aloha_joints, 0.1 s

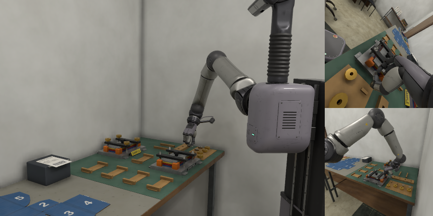R joints 157 50 -63 96 35 -60 -154, 236 -470 910, 0 0 -100, 57 82 0, 5, tips 15 26 90, 16 49 91, 5 38 54, -8 36 48. Torso joints 809. Base. Camera 487 902 1307, -8 -99 -15, -100 8 2
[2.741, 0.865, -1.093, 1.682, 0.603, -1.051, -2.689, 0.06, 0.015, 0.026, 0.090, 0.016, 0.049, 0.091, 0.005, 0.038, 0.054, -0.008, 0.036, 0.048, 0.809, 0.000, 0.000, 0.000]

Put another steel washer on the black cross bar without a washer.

[2.780, 0.714, -1.007, 1.960, 0.680, -0.892, -2.687, 0.00, 0.015, 0.031, 0.088, 0.016, 0.045, 0.090, 0.005, 0.038, 0.054, -0.008, 0.036, 0.048, 0.809, 0.000, 0.000, 0.000]
